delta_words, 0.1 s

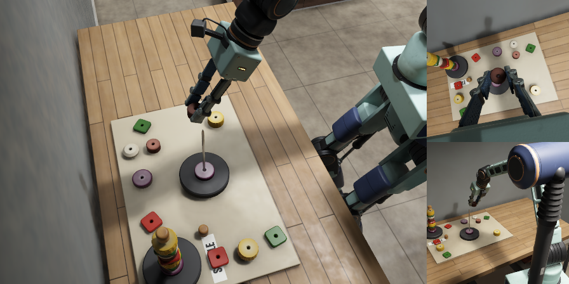R -35 589 509, -48 87 -14, -29 0 96, 35. Base. Camera 844, 0 82 58, 100 0 0

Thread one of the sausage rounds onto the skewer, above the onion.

R right 12 up 10 near 26 close 1 B500500500
